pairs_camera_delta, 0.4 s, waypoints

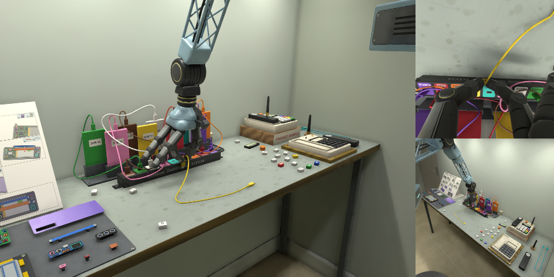R -79 58 1010, -7 93 36, -77 18 -61, 1, tips 0 -14 174, 30 126 156, 0 11 178, -30 126 156. Base. Camera 1231, 0 -96 -29

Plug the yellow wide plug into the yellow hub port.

position x=-4 y=-6 z=+5 rotation rx=+16.7 ry=-3.7 rz=+12.7 grip=-1 thumb thumb_x=+0 thumb_y=+6 thumb_z=-1 index index_x=+0 index_y=+0 index_z=+0 middle middle_x=+0 middle_y=-9 middle_z=-4 ring ring_x=+0 ring_y=+0 ring_z=+0 | base forward=+0 left=+0 turn_left=+0.0
